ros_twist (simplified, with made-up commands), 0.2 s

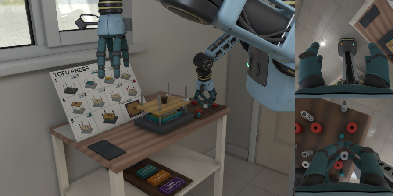R 194 -508 53, -13 -32 -94, -93 37 0, 0, tips 19 -6 131, 19 7 130, -19 19 131, -19 -17 131. L 495 86 347, 0 0 -100, 0 -100 0, 112, tips 19 66 131, 19 -66 131, -19 -66 131, -19 66 131. Base. Camera 334 778 489, 11 -95 -31, -99 -10 -3

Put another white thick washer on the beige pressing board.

right_twist: {linear: {x: 0.113, y: 0.034, z: 0.159}, angular: {x: 0.00, y: 0.00, z: 0.65}}
right_gripper: {position: 0.000}
right_thumb: {thumb_x: 0.000, thumb_y: 0.000, thumb_z: 0.000}
right_index: {index_x: 0.000, index_y: 0.000, index_z: 0.000}
right_middle: {middle_x: 0.000, middle_y: 0.000, middle_z: 0.000}
right_ring: {ring_x: 0.000, ring_y: 0.000, ring_z: 0.000}
left_twist: {linear: {x: 0.000, y: 0.000, z: 0.000}, angular: {x: 0.00, y: 0.00, z: 0.00}}
left_gripper: {position: 0.112}
left_thumb: {thumb_x: 0.000, thumb_y: 0.000, thumb_z: 0.000}
left_index: {index_x: 0.000, index_y: 0.000, index_z: 0.000}
left_middle: {middle_x: 0.000, middle_y: 0.000, middle_z: 0.000}
left_ring: {ring_x: 0.000, ring_y: 0.000, ring_z: 0.000}
cmd_vel: {linear: {x: 0.000, y: 0.000}, angular: {z: 0.00}}
